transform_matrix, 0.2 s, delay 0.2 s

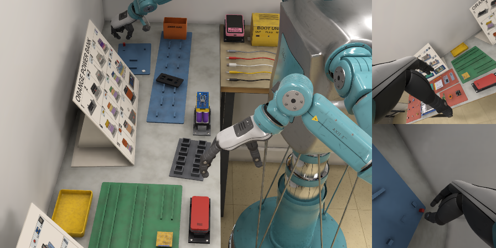R 575 -612 868, -6 -34 -94, 98 -18 0, 10, tips 15 29 124, 15 64 125, 6 44 74. L 394 409 1179, 0 0 -100, -100 0 0, 96, tips 15 12 123, 21 -106 124, 4 -106 125. Base. Camera 620 1152 1997, -12 -73 -67, -99 16 1
right matrix: 0.171 0.983 -0.062 0.575 0.924 -0.182 -0.337 -0.612 -0.342 0.000 -0.940 0.868; gripper: 0.010; thumb: 0.015 0.029 0.124; index: 0.015 0.064 0.125; middle: 0.006 0.044 0.074
left matrix: 0.000 -1.000 0.002 0.394 -1.000 0.000 0.001 0.409 -0.001 -0.002 -1.000 1.179; gripper: 0.096; thumb: 0.015 0.012 0.123; index: 0.021 -0.106 0.124; middle: 0.004 -0.106 0.125
base: 0.000 0.000 0.000

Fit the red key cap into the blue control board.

right matrix: -0.064 0.998 0.019 0.574 0.937 0.067 -0.342 -0.612 -0.342 -0.004 -0.940 0.857
left matrix: 0.000 -1.000 0.000 0.393 -1.000 0.000 0.001 0.409 -0.001 0.000 -1.000 1.179
